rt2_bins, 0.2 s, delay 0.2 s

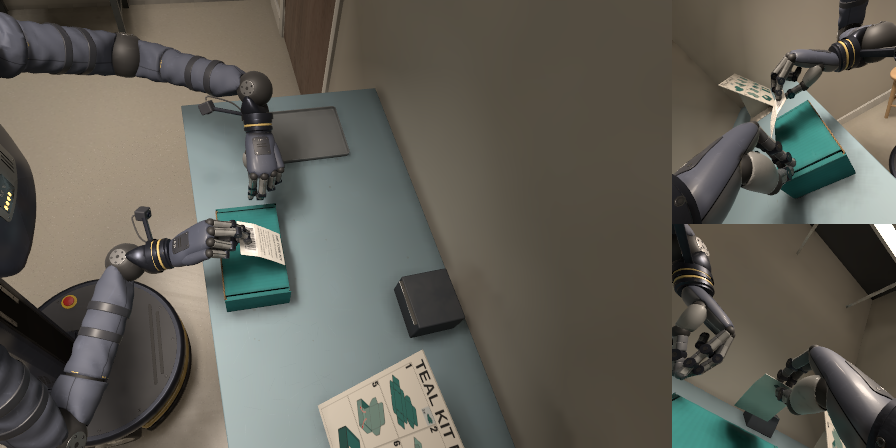R 474 -70 1023, 91 -5 -40, 40 -2 91, 0, tips 15 44 123, 24 54 124, 5 55 124, -10 43 56, -22 41 51. L 518 61 975, -9 -24 -97, -4 97 -24, 0, tips 15 -40 123, 24 -48 125, 6 -48 124, -10 -42 61, -22 -40 55. Camera 429 -511 1873, 24 45 -86, 96 -25 14

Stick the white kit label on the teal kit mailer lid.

0 128 128 128 128 128 128 255 128 128 128 128 128 128 128 128 128 128 128 128 128 128 128 127 125 128 128 128 128 255 128 128 128 128 128 128 128 128 128 128 128 128 128 128 128
